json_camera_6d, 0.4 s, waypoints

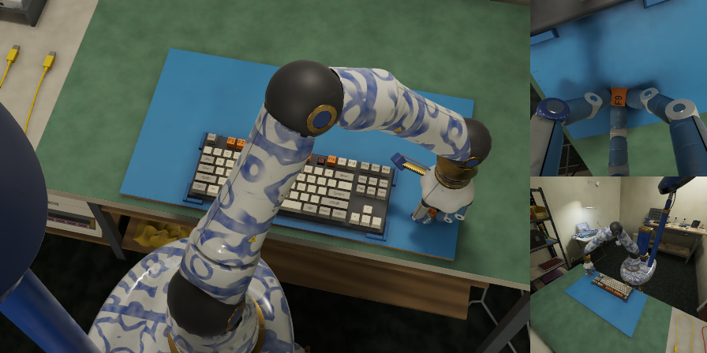R 306 65 1360, 2 46 89, 86 -46 22, 12, tips 0 -17 147, 15 9 146, -7 4 147. Base. Camera 2132, -3 -46 -89
{"arm": {"position": [0.306, 0.065, 1.360], "rotation": [-0.513, -0.756, 0.406, 0.858, -0.465, 0.218], "gripper": 0.012, "thumb": [0.000, -0.017, 0.147], "index": [0.015, 0.009, 0.146], "middle": [-0.007, 0.004, 0.147]}, "base": [0.000, 0.000, 0.000]}

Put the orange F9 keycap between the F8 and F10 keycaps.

{"arm": {"position": [0.300, 0.058, 1.356], "rotation": [-0.452, -0.787, 0.420, 0.892, -0.411, 0.191], "gripper": 0.000, "thumb": [0.000, -0.013, 0.145], "index": [0.011, 0.006, 0.144], "middle": [-0.003, 0.001, 0.144]}, "base": [0.000, 0.000, 0.001]}
